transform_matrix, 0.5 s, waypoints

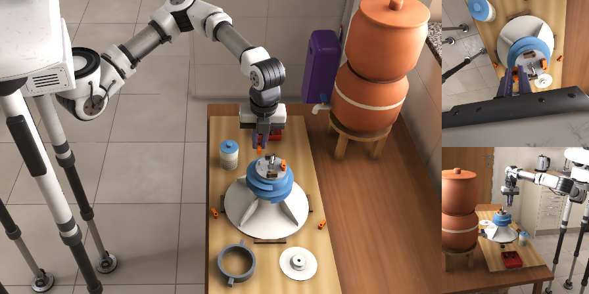R 661 -213 255, -1 1 -100, 96 -29 -1, 12. Camera 326 -967 1078, 20 67 -72, 96 -29 1
matrix: 0.288 0.958 -0.011 0.661 0.958 -0.288 0.008 -0.213 0.004 -0.013 -1.000 0.255; gripper: 0.012

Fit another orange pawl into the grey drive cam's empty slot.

matrix: 0.279 0.960 -0.011 0.660 0.960 -0.279 0.004 -0.229 0.001 -0.012 -1.000 0.224; gripper: 0.009
